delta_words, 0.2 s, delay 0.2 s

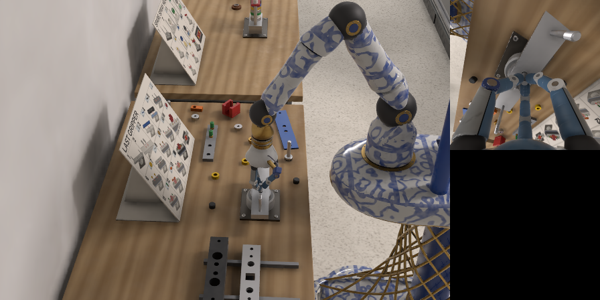R 85 1193 1429, -1 100 1, -100 -1 7, 5, tips 0 -11 146, 8 5 146, -10 6 146. Base. Camera 2142, -1 60 80, 100 2 0

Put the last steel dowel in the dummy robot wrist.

R down 10 open 3t500518489i478487483m522485483 B500500500
